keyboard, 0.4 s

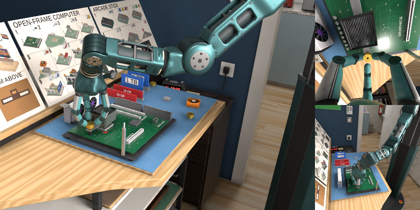R -164 478 918, 0 100 0, 37 0 -93, 25, tips 0 -21 152, 18 11 152, -18 10 152. Base. Camera 563, 3 41 91, 100 -7 0

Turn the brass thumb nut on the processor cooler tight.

> r4 x1 thumb 0 2 0 index -2 -1 0 middle 0 -1 1
